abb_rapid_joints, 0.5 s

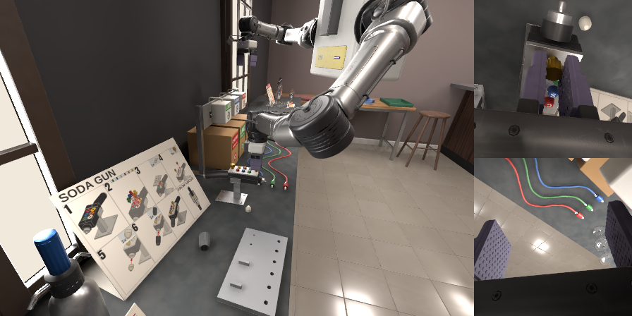R joints 25 93 -17 134 -83 91 16, 327 -402 510, 4 3 -100, 47 -88 -1, 94. L joints 49 32 -93 111 48 -81 64, 354 94 169, 0 0 -100, 32 95 0, 16. Torso joints 636. Base. Camera 517 824 549, -11 -90 -42, -99 11 1
T_ROB_R: MoveAbsJ [25.0,92.9,-16.8,134.4,-82.6,91.1,15.6], vmax, fine, tool0;
T_ROB_R: g_MoveTo 94.0;
T_ROB_L: MoveAbsJ [49.1,32.1,-92.7,110.9,48.3,-80.7,64.4], vmax, fine, tool0;
T_ROB_L: g_MoveTo 15.9;
Set_torso [635.9];
Set_base [0.0,0.0,0.0];

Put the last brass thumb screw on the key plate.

T_ROB_R: MoveAbsJ [25.1,93.0,-16.8,134.4,-82.5,91.0,15.5], vmax, fine, tool0;
T_ROB_L: MoveAbsJ [59.7,30.6,-105.8,111.1,52.5,-73.1,9.7], vmax, fine, tool0;
T_ROB_L: g_MoveTo 9.9;
